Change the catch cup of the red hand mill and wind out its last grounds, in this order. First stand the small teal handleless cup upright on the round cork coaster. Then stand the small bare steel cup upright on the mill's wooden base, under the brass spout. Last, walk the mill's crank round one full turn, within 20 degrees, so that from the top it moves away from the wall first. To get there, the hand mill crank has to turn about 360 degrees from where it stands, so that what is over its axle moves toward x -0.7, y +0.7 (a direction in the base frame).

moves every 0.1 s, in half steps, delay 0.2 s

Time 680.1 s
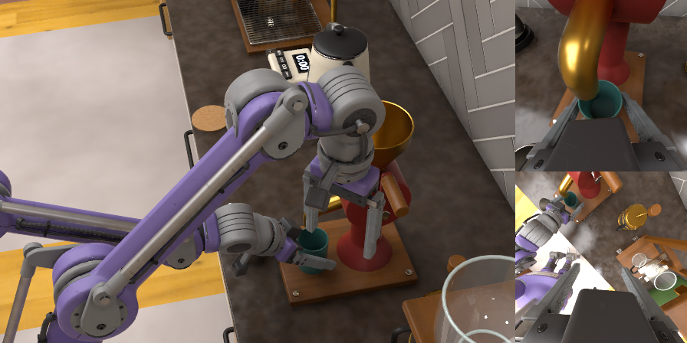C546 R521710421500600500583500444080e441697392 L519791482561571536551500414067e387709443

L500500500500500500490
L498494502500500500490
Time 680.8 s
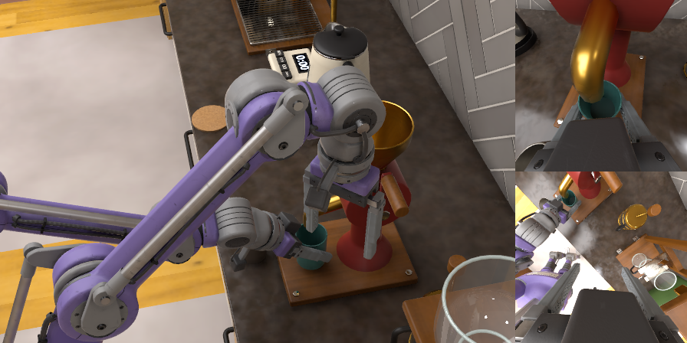C546 R521710421500600500583500444080e441697392 L518789484561571536551500414056e386708443

L488500523
hold
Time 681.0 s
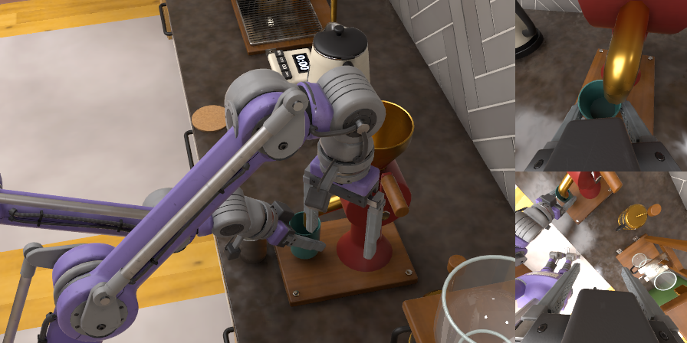C546 R521710421500600500583500444080e441697392 L515788490561571536551500414056e384707445

hold
hold
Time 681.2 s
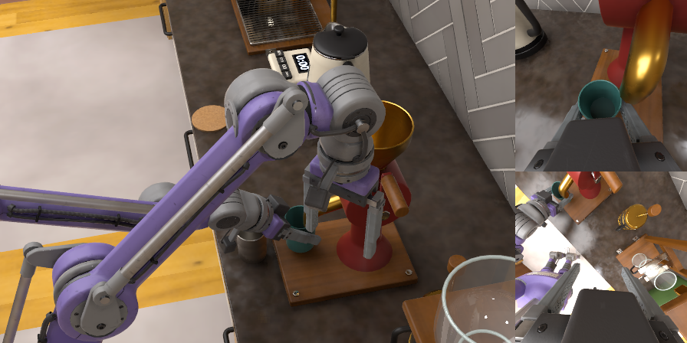C546 R521710421500600500583500444080e441697392 L514788493561571536551500414056e383707446

R495508509502502498500 L495500513
R488520517504504496500 L487500529
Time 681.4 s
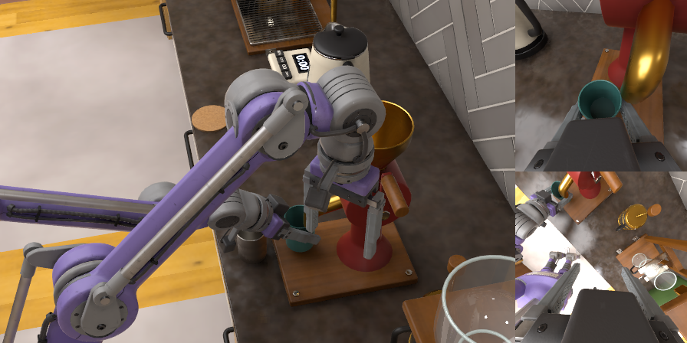C546 R521710421500600500583500444080e441697392 L514788493561571536551500414056e383707446

R477534534507508491500 L473498553
R467550550511512487500 L464498576
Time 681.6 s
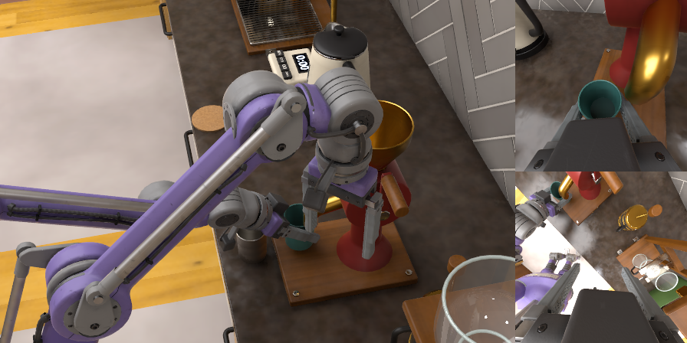C546 R520712422501600501582500443080e439696392 L513788495561571536551500414056e383707446

R460562558512514485500 L457500591
R456566565514516482500 L454500597
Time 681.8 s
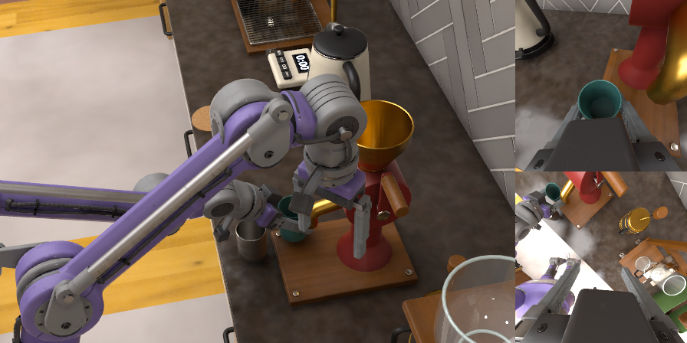C546 R517716426505600504580498440080e431693390 L510788502561571536551500414056e382706448

R457568567514516482500 L454500599
R458568565514516482500 L454500599
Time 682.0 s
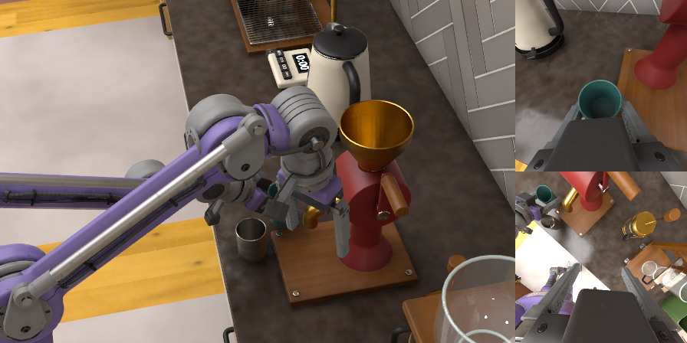C546 R512724433512599508576496435080e419690387 L505788513561571536551500414056e380706451

R458568565514516482500 L454500599
R456568565514516482500 L454500599
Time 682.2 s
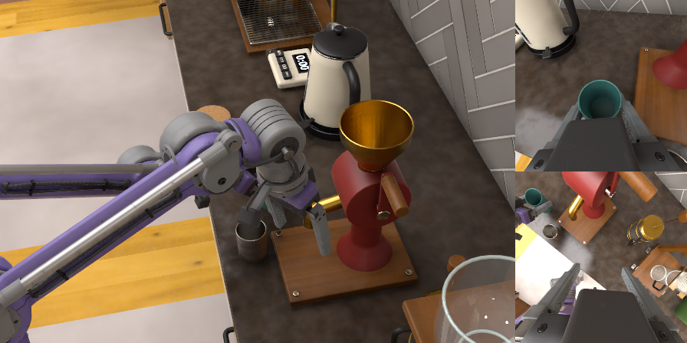C546 R508732441519597512571495430080e410689383 L500788524561571536550500414056e378706454

R456566565514516482500 L454500601
R456566565514516484500 L454500601
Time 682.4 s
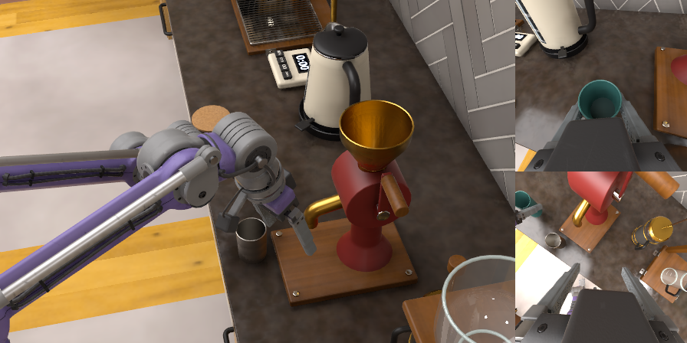C546 R503739448527595516566494425080e404689378 L495788535561571536550500414056e377707458

R456568565514516484500 L454500599
R458568565514516482500 L454500599
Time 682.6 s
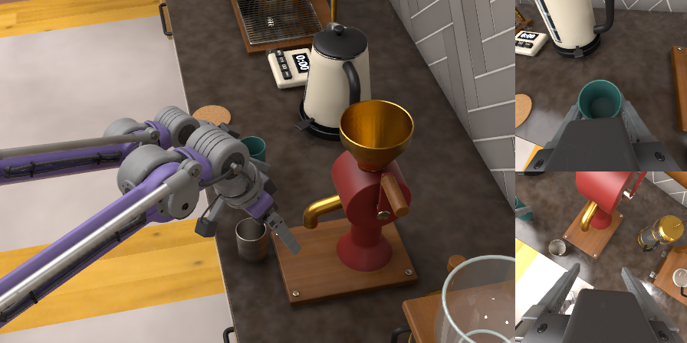C546 R498747455535592519561493421080e401689373 L490788546561571536550500414056e376709462

R458566565514516482500 L452500599
R456566563516516484500 L452500599
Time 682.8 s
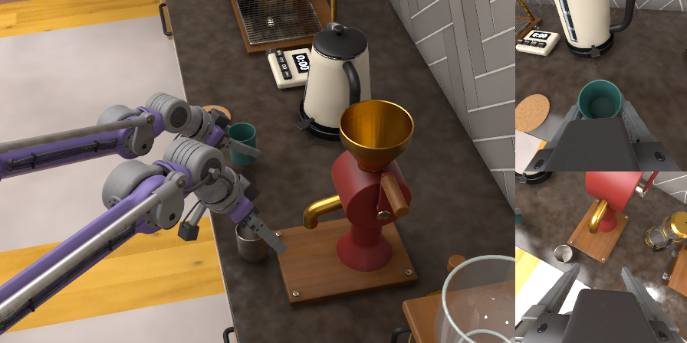C546 R493755462542588521555494417080e400689370 L485788557561571536550500414056e375711466

R456566563516516484500 L454500601
R456566563514516484500 L456500599
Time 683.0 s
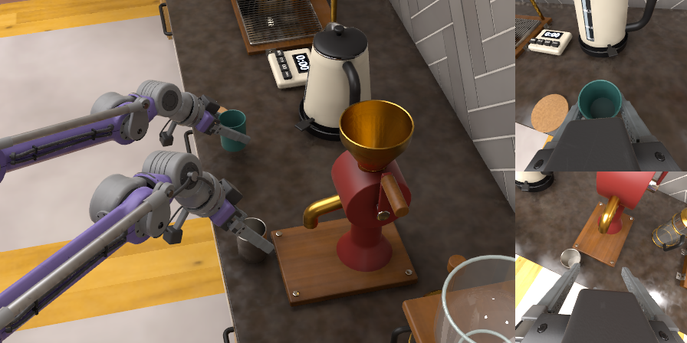C546 R489762470550584523550495413080e403689369 L479788569561571536550500414056e375714471

R460562558512514485500 L457500593
R465554552511512487500 L462500582
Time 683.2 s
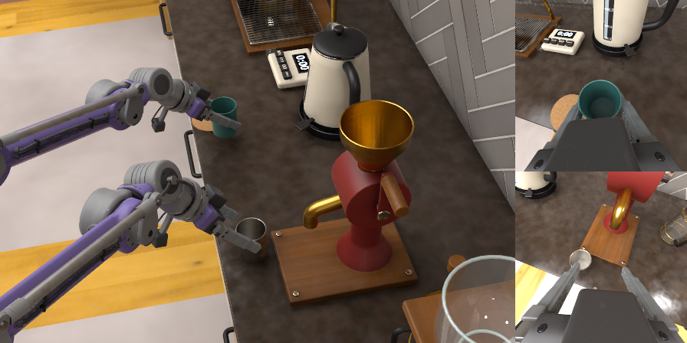C546 R484770477557579525544497410080e406689370 L474788580561571536550500414056e374718476

R473538535507510491500 L472500557
R484522522506506495500 L483500534
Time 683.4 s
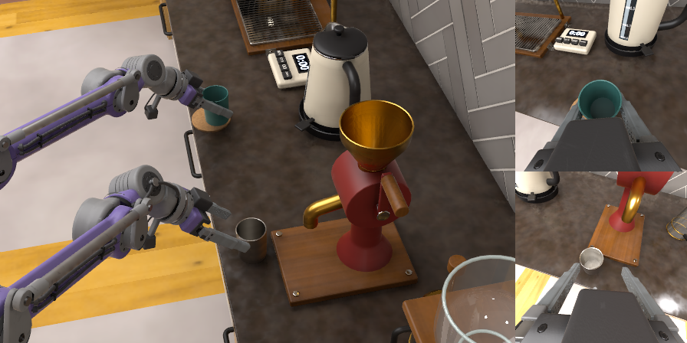C546 R479776483563574525539498408080e410689376 L470788590561571536550500414056e374723482

R493510509 L491498515
hold
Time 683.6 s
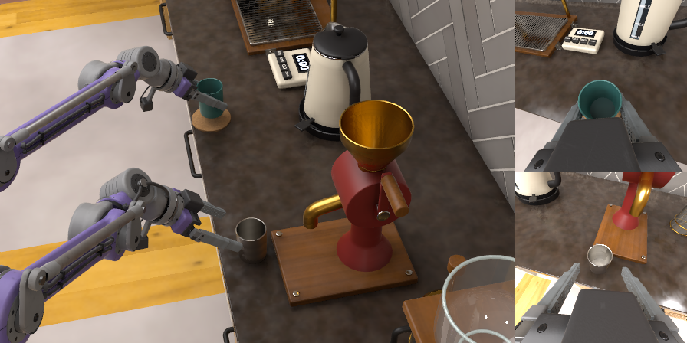C546 R477780487566571525536499407080e413689382 L467789596561571536550500414056e374728486

hold
hold
